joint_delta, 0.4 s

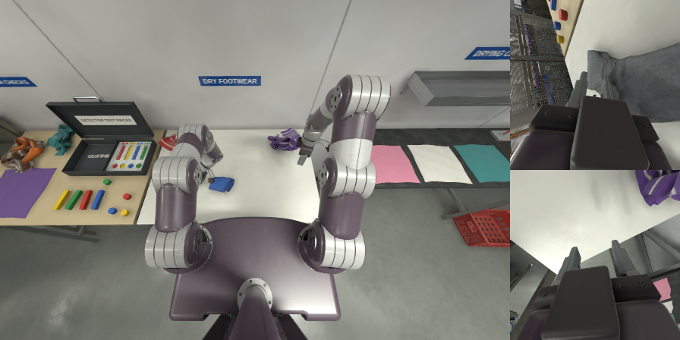R joints 5 51 -12 113 0 28 -75, 471 -226 1013, 1 0 -100, 94 -35 1, 60. L joints 0 66 28 69 125 -65 -101, 394 357 902, -37 74 -55, 34 -45 -83, 29. Torso joints 831. Base. Head 0 60. Camera 11 1 1690, 50 0 -87, 0 -100 0

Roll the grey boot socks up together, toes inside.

R500499500502500499500500 L500411516564523580494505 B500500500
